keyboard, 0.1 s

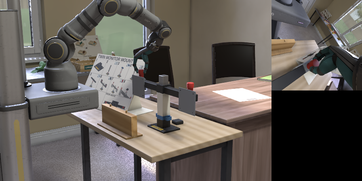R 20 282 1686, 1 100 0, -86 1 51, 20, tips 12 22 104, 19 55 105, 6 56 104. Base. Camera 514, 0 22 98, 100 2 0

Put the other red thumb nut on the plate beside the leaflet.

> f1 w1 e9 x15 thumb 0 2 0
